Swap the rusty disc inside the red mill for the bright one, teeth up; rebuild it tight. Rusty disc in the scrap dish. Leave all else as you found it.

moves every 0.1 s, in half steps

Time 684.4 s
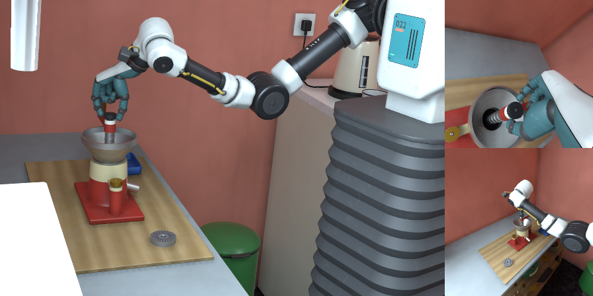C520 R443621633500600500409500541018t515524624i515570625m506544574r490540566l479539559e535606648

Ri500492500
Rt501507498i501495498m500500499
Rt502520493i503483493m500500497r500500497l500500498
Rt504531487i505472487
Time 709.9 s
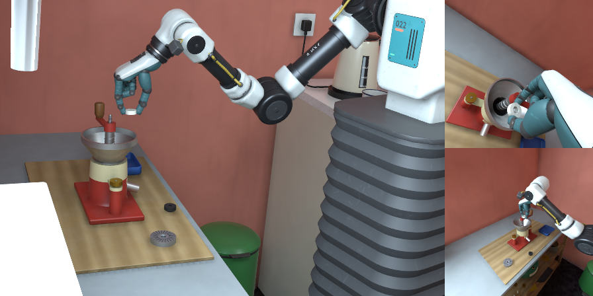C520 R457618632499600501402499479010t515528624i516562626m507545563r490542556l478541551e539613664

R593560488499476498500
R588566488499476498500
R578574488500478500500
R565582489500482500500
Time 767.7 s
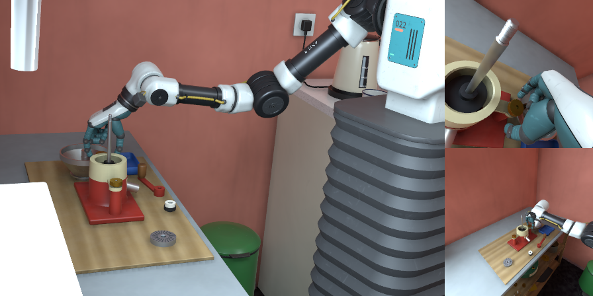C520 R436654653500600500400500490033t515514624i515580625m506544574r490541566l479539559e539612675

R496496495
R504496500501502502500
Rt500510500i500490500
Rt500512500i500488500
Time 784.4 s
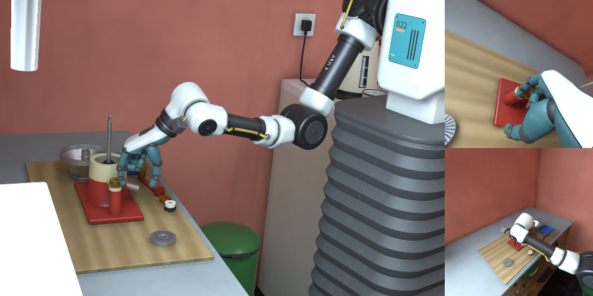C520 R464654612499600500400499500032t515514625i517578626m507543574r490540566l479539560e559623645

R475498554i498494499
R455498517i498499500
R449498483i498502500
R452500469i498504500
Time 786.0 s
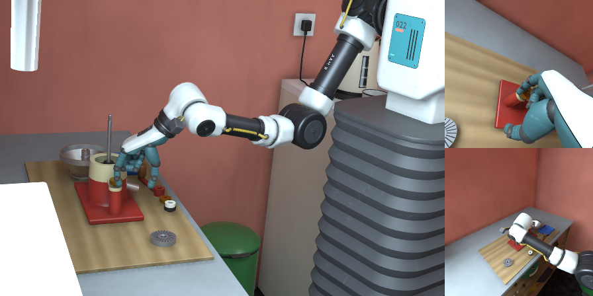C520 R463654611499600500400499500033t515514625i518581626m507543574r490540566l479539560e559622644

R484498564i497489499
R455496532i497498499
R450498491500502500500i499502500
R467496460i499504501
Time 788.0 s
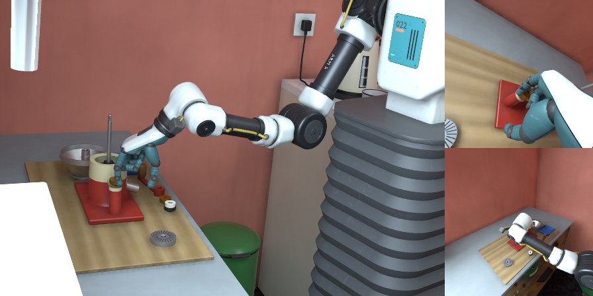C520 R463654611499600500400499502033t515514625i518580626m507543574r490540566l479539560e559622643

R486498563i496492499
R459496531
R452498490500502500500i499502500
R468496461i499503500
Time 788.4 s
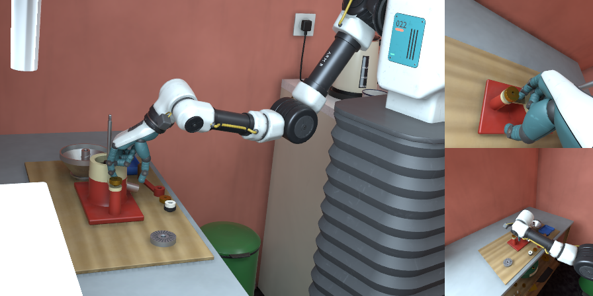C520 R455654616500600500400500504032t515514625i514578625m507543574r490540566l479539560e553621647

R493496453i500503501
R521496458
R541496474i501498500
R554496503i501496500
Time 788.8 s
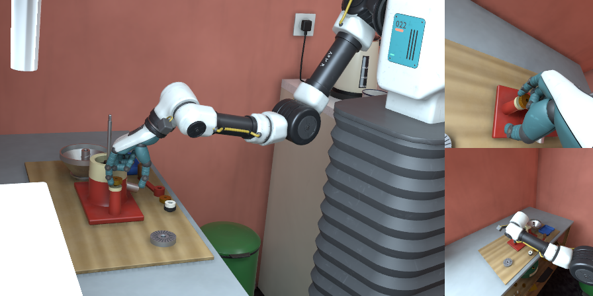C520 R459653608499600500400499503034t515514625i516583626m507543574r490540566l479539560e554619641

R550498531i500494500
R521498554502502499500
R485498556i498500499
R459498526500502500500i499502499
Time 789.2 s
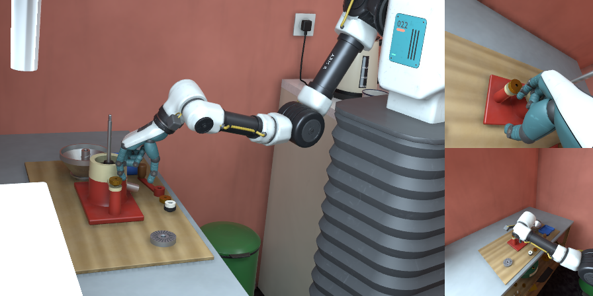C520 R460654618499600500400499504031t515514625i515577625m507543574r490540566l479539560e558623647

R450498491
R450498474i500502500
R455500476
R473498488
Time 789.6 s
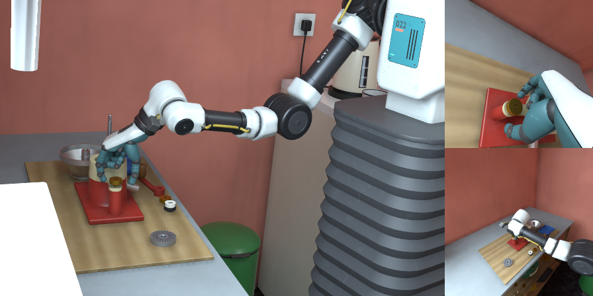C520 R450654613500600500400500504032t515514625i515580625m507543574r490540566l479539560e549617644

R492496497
R503496501
Rt500506500i500494501
Rt500512500i500488501
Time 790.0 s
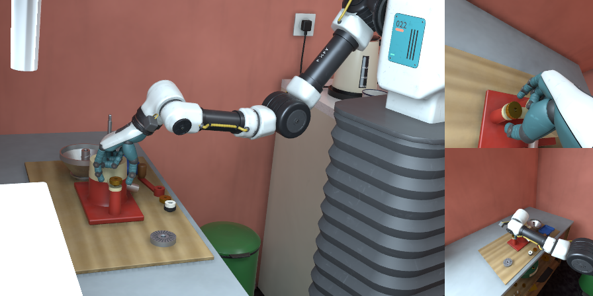C520 R450654613499600500400499504028t515517625i515577626m507543574r490540566l479539560e548616643

Rt500512500i500488500
Rt500511500i500487500
Rt500504500i500493500
Rt500501499i500498499
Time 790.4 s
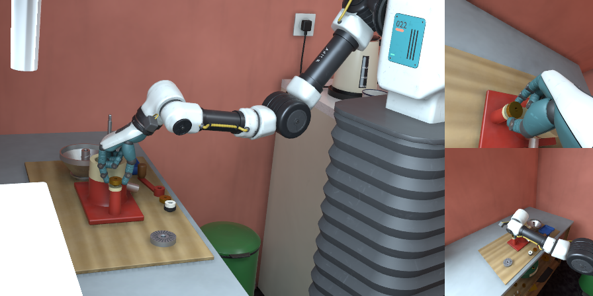C520 R450654613499600500400499504015t515525625i515565626m507543574r490540566l479539560e548616643

Rt501507498i501494498m500500499r500500499l500500499
Rt501512496i502489496m500500497r500500497l500500497
Rt501515496i502487496
Rm500500497r500500497l501500497
Rt502515496i502487496m500500497r500500497l501501498
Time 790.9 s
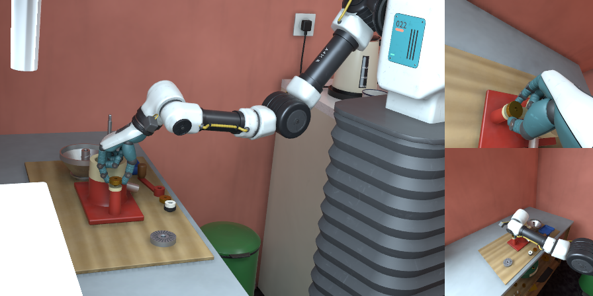C520 R450654613499600500400499504012t514526624i515564625m507543571r490540563l479539557e548616643

Rm500500497l501501498
Rm500500497r500500497l500500498
hold
R502496499500478500500m500500497r500501497l500500498
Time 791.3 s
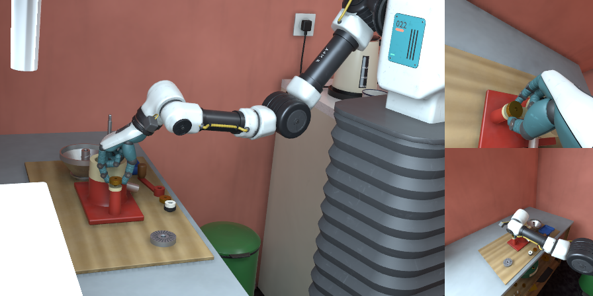C520 R450654613499600500400499504012t515526624i515564625m507544568r490540560l479540554e548616643

R502496499500438500500
R502496499500406500500m500500497r500501497l500501498
R502496499500394500500
R502494499500400500500m500501498r500501498
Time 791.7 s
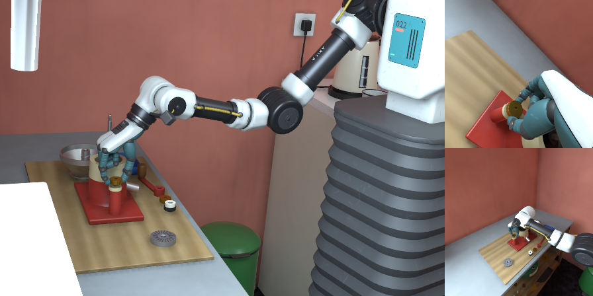C520 R450654613500600501417500445012t515527624i515564625m507544564r490541557l478541552e545616653

R502488499500434500500
R502484499t501514497m500501498r500502499l500501499
R506478499
R506472499
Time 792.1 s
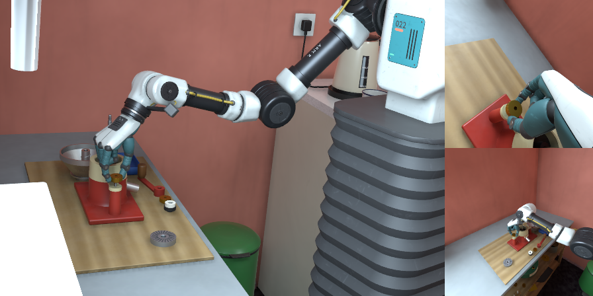C520 R450652613499600500429500429012t515527624i515564625m507545562r490543556l478542551e540614656

R511476491
R517490480500500500500
R531518461
R543546447
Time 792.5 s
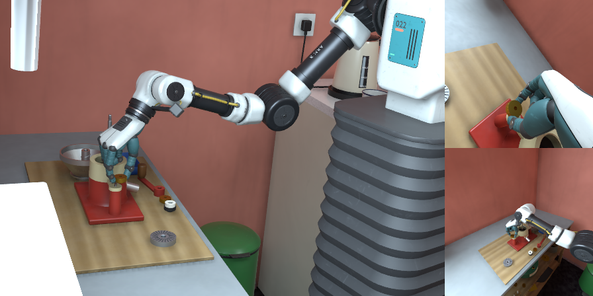C520 R454653608500600500429500429012t515527624i515564625m507545562r490543556l478542551e542615654

R548570440
R545578444
R536580456
R523572473
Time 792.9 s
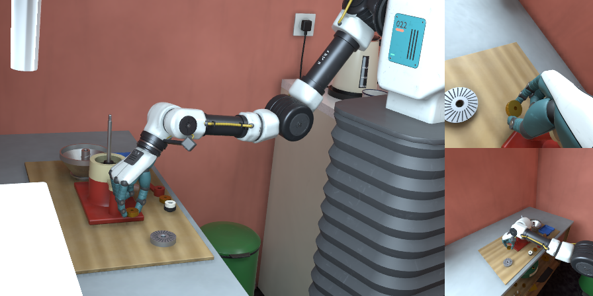C520 R461668598500600501429500429012t515527624i515564625m507545562r490543556l478542551e550619647

R512556488
R507534495
R504516498
R504506498
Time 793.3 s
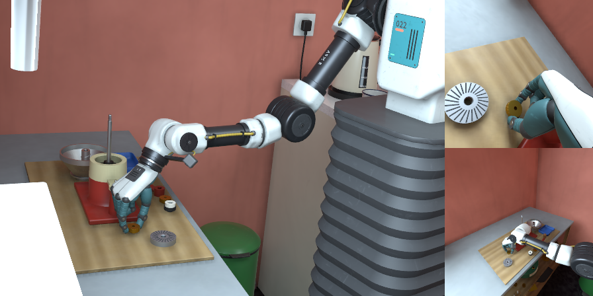C520 R462676597500600500429500429012t515527624i515564625m507545562r490543556l478542551e552619645

R502500499
R502500499500498500500
hold
hold
R502496499
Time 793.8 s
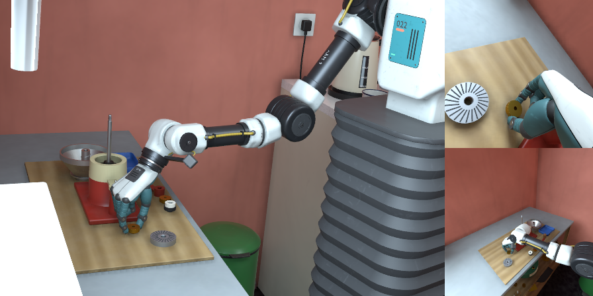C520 R462676597500600500430500429012t515527624i515564625m507545562r490543556l478542551e551619645

hold
hold
hold
Rt501511497i502489497
Rt500505499i501495499
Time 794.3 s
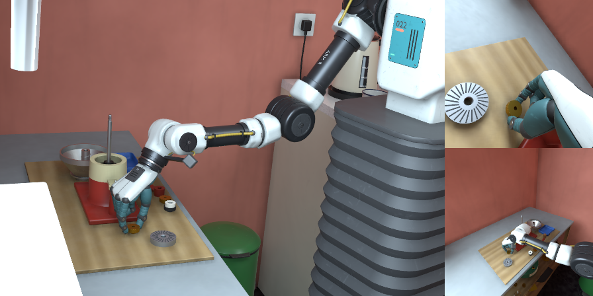C520 R462676597500600500430500429012t515527624i515564625m507545562r490543556l478542551e551619645

Rt500499500i500501500
Rt500497500i500503500
Rt500496500i500505500
Rt500492500i500509500m500499504r500499504l500499503
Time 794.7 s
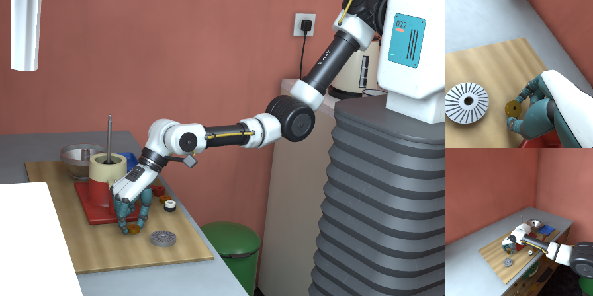C520 R462676597500600500430500429016t515524624i515567625m507545562r490543556l478542551e551619645

Rt500494500i500510500m500499506
Ri500509500r500498507l501498506
Ri500504500m499500506l500499503
Ri500499500m499500506r499501503l500500503
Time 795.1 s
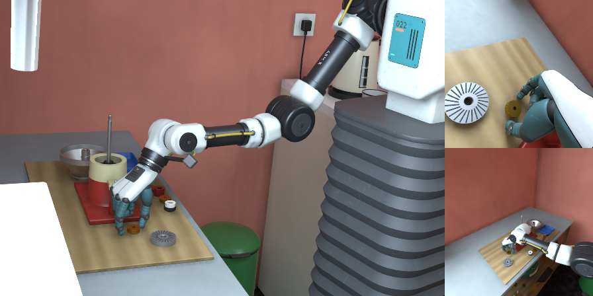C520 R462676597500600500430500429027t515519624i515577625m507544569r490541563l478540556e551619645

Rt500496500i500502500r500500502l500500502
R503486501t500484500i500515500m500500503r500500502
R503470501t500473500i500527500r500499503
R489446505497504499500t500474498i500525498r500499501l501500501
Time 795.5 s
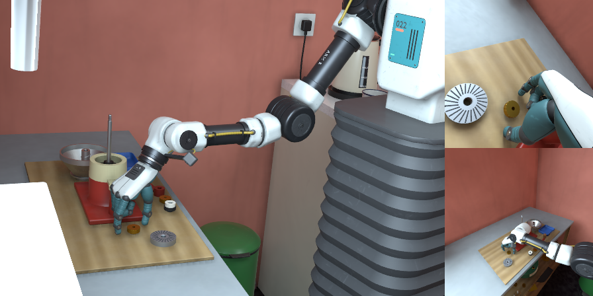C520 R462674597500600500430500429049t515504625i515592626m506544574r490541565l478540558e551619645

R474428511497506497500t500484498r500499501
R453412518493510494500
R442404523492512492500l500499501
R434402528490514491500
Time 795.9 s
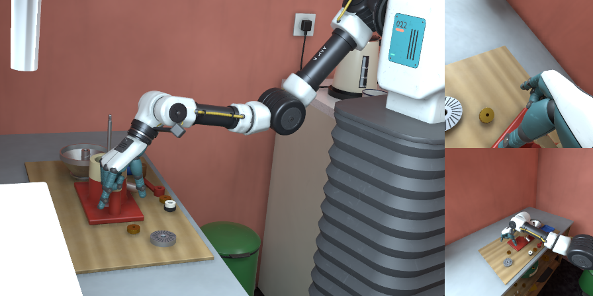C520 R454658600503600496426500433069t515488623i515602625m506544574r490540566l479539559e544614647

R432400529490516491500
R432400529490516491500
R433400527490514491500
R434400528488514492500
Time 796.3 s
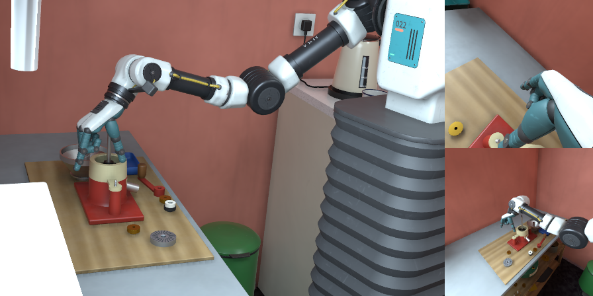C520 R440639605509599488419500441070t515488623i515602625m506544574r490540566l479539560e530601648

R434400528489514494500
R436400534489516494500
R443400540486518493500
R466414547486520493500
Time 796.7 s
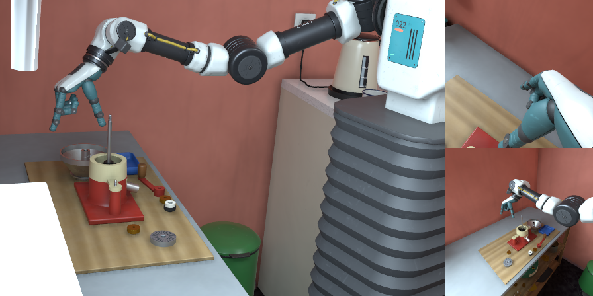C520 R426620611512597478413500451070t515488623i515602625m506544574r490540566l479539560e519583649

R491432556484520494500
R522460560485518496500
R545484559488514497500
R560506555489512496500
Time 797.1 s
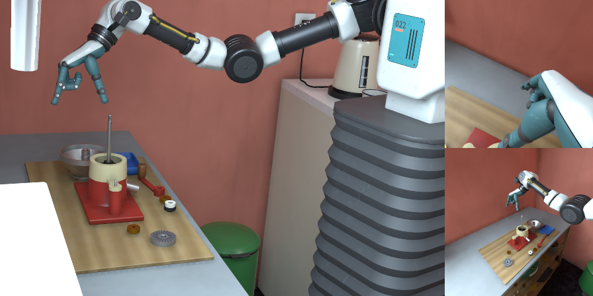C520 R428611623512594468407499462070t515488623i515602625m506544574r490540566l479539560e520589661

R565534550489512496500
R565564546491510495500
R554590534494506496500
R538602523495504498500
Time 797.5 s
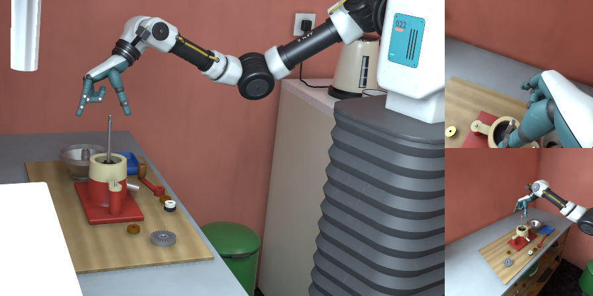C520 R439622632512592462405499469070t515488623i515602625m506544574r490540566l479539560e531603679

R523606512
R511594506
R507568501
R504542500
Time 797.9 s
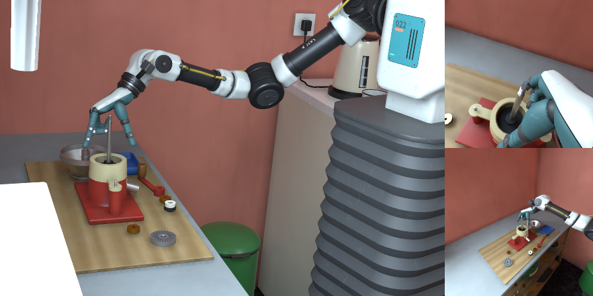C520 R442641634513591460405500470070t515488623i515602625m506544574r490540566l479539560e537609682

R503516501
hold
R504496498
hold
hold
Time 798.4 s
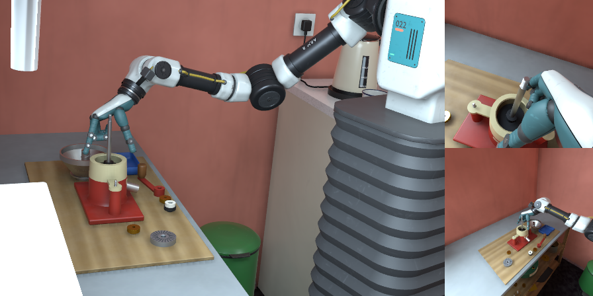C520 R442644634512591460405500470070t515488623i515602625m506544574r490540566l479539560e537609681

R502496499
R502498499
R501510497497502499500
R503522497
R503528497
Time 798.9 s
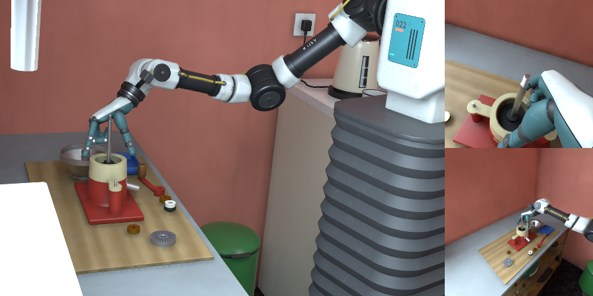C520 R442646633513590459404500470070t515488623i515602625m506544574r490540566l479539560e537610681

R504524498
R503514501
hold
hold
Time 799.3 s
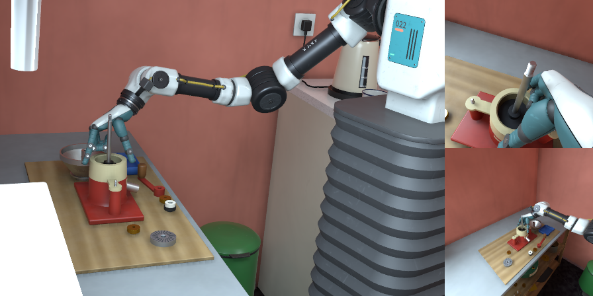C520 R442651633513590459405500470070t515488623i515602625m506544574r490540566l479539560e538611680

Rt500506501i500494500
Rt500511501i500489500
Rt500515501i500489500
Rt500505501i500499501
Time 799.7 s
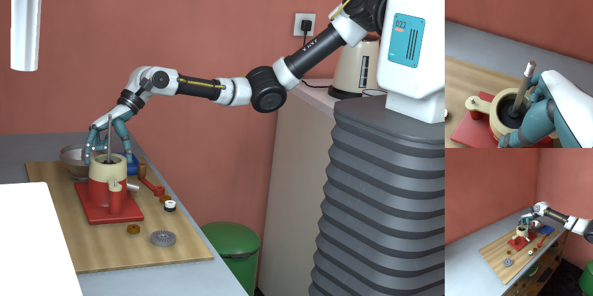C520 R442651633513590459404500470058t515496624i515595625m506544574r490540566l479539560e538611680

R504494498t500514503i500488503m500500498r500501498l500501498
Rt500525502i501475502m500500497r500500497l501500497
Rt501530501i502470500m500500497r500500497l501501497
Rm500500497r500500497l501501497
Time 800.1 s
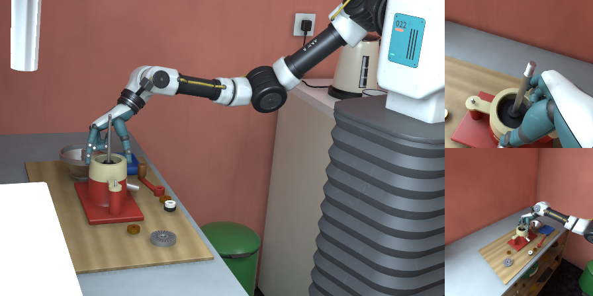C520 R442650633512590459404500470056t515497625i515594626m506544571r490540563l479539557e538611680

Rm500500497r500500497
Rm500500497r500500497l500500498
Rm500500497r500500497l500500498
hold
Rm500500497r500501497l500501498
hold
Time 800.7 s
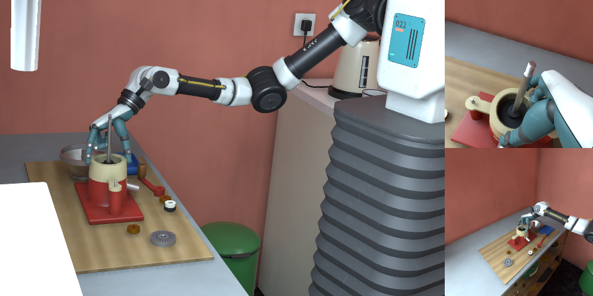C520 R442650633512590459404500471057t515497625i515594626m506544565r490541558l479541552e538611680

R501498497m500500497l500501498
Rm500501498r499501499
hold
hold
R503484497m500501499r500501499
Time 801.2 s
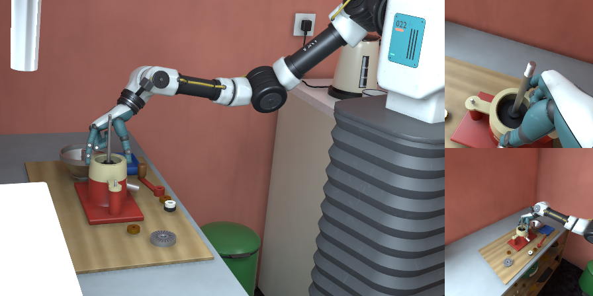C520 R442650633512590459404500471057t515497625i515594626m506545563r490542557l478541551e538611680

R503468497
R501440497
R502416499
R502402499
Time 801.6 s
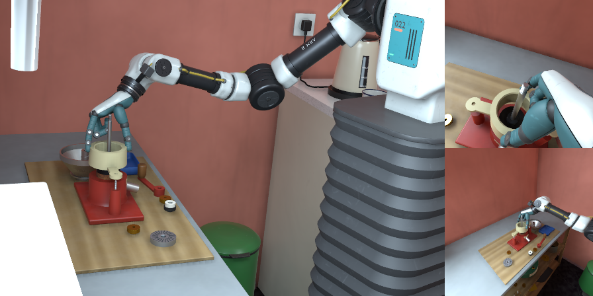C520 R442640633512590459404500471057t514497625i515594626m506545562r490542556l478541551e537609681

R504402500500500500500
R503400501
R503404501
R503406501
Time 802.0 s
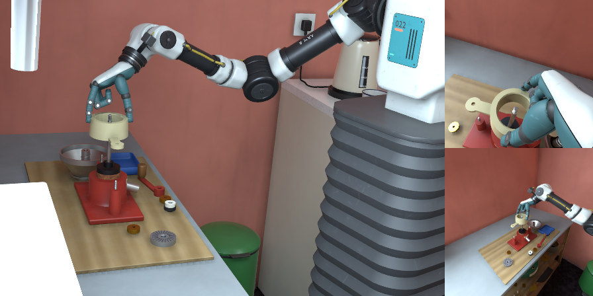C520 R442622633512590459404500471057t514497625i515594626m506545562r490542556l478541551e533605684

R503412497
R495422483
R486436467
R479458446t504529501r500501499
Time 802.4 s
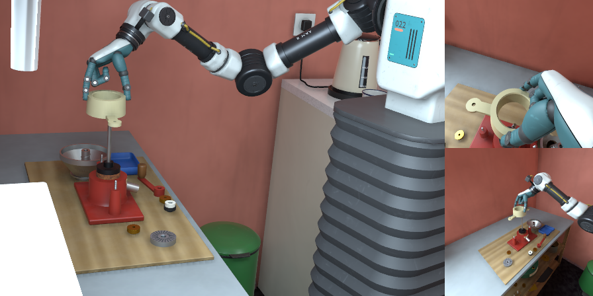C520 R440608629513590459404500471057t514497625i515594626m506545562r490542556l478541551e528600679

R479480431
R490514415
R503542411
R518566414
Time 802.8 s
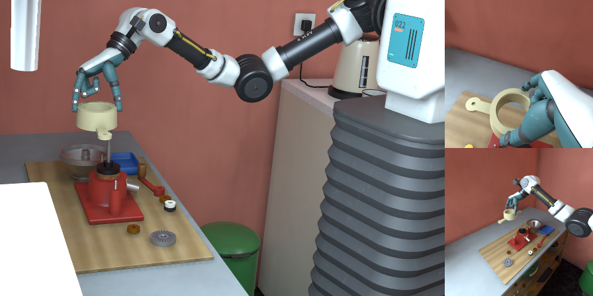C520 R438614612513590459404500470057t515497625i515594626m506545562r490543556l478541551e527600662

R526574424
R530582428
R530582433
R530584433
